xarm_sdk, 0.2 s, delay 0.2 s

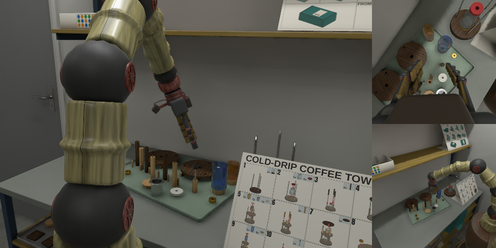R 674 -60 1025, 13 -35 -93, -94 -35 0, 68. Base. Camera -361 -225 1397, 94 17 -28, 19 -98 2
arm.set_servo_cartesian([673.8, -59.6, 1025.0, -179.9, -22.1, -69.8])
arm.set_gripper_position(439)
base.move(0.0, 0.0, 0.0)

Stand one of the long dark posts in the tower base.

arm.set_servo_cartesian([706.4, 32.4, 1032.6, -179.8, -29.6, -82.5])
base.move(-0.2, 0.1, 0.0)
